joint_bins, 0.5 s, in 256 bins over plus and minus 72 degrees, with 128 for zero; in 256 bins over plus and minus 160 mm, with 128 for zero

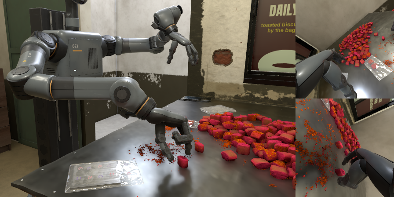R joints 42 52 -37 78 63 -38 -36, 760 -318 35, 46 -21 -86, 62 77 15, 24, tips 17 19 123, 26 74 124, 6 44 75, -13 40 67. L joints 71 62 -40 100 -115 90 -133, 583 124 252, 0 0 -100, -100 0 0, 96, tips 17 13 122, 29 -106 123, 6 -107 125, -18 -107 121. Torso joints 525. Camera 966 -872 312, -47 85 -21, 87 49 1

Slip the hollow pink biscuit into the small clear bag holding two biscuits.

130 125 127 122 132 129 122 64 128 128 128 128 128 128 128 128 128 128 128 128 128 128 128 128 128 128 128 255 128 128 128 128 128 128 128 128 128 128 128 128 128
